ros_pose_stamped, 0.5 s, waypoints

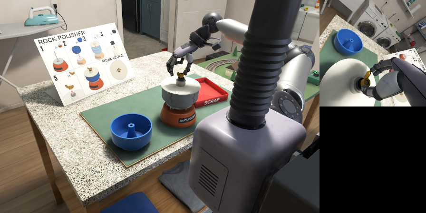R 458 -226 1093, 0 0 -100, 52 85 0, 37, tips 13 24 104, 18 73 105, 4 73 105, -9 33 55. Base. Camera -136 346 1471, 66 -53 -54, -61 -79 3
pose: {position: {x: 0.4584, y: -0.2259, z: 1.0927}, orientation: {x: -0.271, y: -0.963, z: 0.000, w: 0.001}}
gripper: {position: 0.0369}
thumb: {thumb_x: 0.0128, thumb_y: 0.0237, thumb_z: 0.1042}
index: {index_x: 0.0180, index_y: 0.0731, index_z: 0.1055}
middle: {middle_x: 0.0035, middle_y: 0.0733, middle_z: 0.1055}
ring: {ring_x: -0.0086, ring_y: 0.0335, ring_z: 0.0551}
base: {forward: 0.0000, left: 0.0000, turn_left: 0.000}

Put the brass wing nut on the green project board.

pose: {position: {x: 0.4726, y: -0.2237, z: 1.0920}, orientation: {x: -0.277, y: -0.961, z: 0.000, w: -0.003}}
gripper: {position: 0.0357}
thumb: {thumb_x: 0.0084, thumb_y: 0.0247, thumb_z: 0.1034}
index: {index_x: 0.0180, index_y: 0.0733, index_z: 0.1055}
middle: {middle_x: 0.0035, middle_y: 0.0735, middle_z: 0.1055}
ring: {ring_x: -0.0086, ring_y: 0.0335, ring_z: 0.0550}
base: {forward: -0.0001, left: 0.0001, turn_left: 0.000}
